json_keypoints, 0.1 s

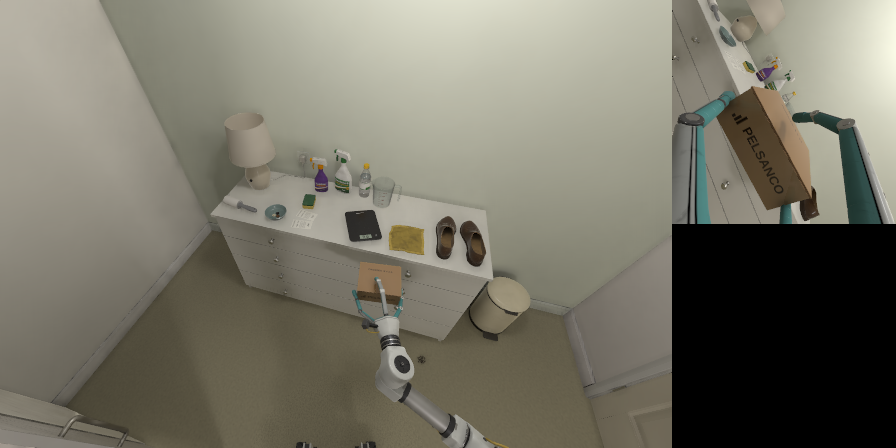R 611 -148 140, 99 9 -8, 12 -86 50, 132, tips 0 -89 201, 19 10 199, -90 56 195. Base. Head 0 46. Camera 90 -8 999, 69 0 -72, 0 -100 0
{"arm": {"points": [492.2, -159.2, 149.1, 602.6, -83.3, 101.8, 620.2, -213.7, 178.0], "thumb": [0.0, -89.4, 200.8], "index": [19.1, 10.3, 199.4], "middle": [-89.9, 56.4, 194.9]}, "base": [0.0, 0.0, 0.000], "head": [0.001, 0.798]}

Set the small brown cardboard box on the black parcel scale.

{"arm": {"points": [492.6, -158.6, 149.1, 603.9, -89.2, 105.4, 619.7, -206.7, 174.6], "thumb": [0.0, -77.6, 203.7], "index": [19.2, 10.9, 199.3], "middle": [-76.5, 42.0, 201.9]}, "base": [48.1, -27.2, -0.012], "head": [-0.002, 0.798]}
